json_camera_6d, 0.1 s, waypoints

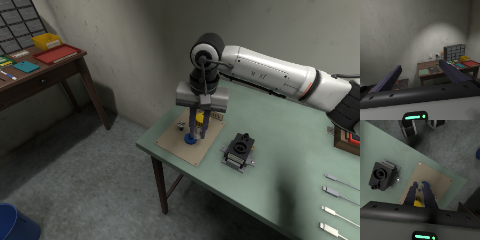R 55 39 552, -1 70 71, -97 -17 16, 22. L -660 65 -35, -79 -38 48, 61 -56 56, 128. Base. Head -12 45. Camera 489, 0 -71 -71
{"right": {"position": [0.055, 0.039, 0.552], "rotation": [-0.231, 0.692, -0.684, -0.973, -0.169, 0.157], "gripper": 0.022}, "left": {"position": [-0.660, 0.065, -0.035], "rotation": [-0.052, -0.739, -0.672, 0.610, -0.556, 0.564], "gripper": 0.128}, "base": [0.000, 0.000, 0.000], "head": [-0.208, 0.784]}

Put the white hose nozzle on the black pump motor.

{"right": {"position": [0.088, 0.033, 0.542], "rotation": [-0.034, 0.704, -0.709, -0.999, -0.023, 0.025], "gripper": 0.000}, "left": {"position": [-0.660, 0.065, -0.035], "rotation": [-0.053, -0.739, -0.672, 0.609, -0.557, 0.564], "gripper": 0.128}, "base": [0.000, 0.000, 0.000], "head": [-0.208, 0.784]}
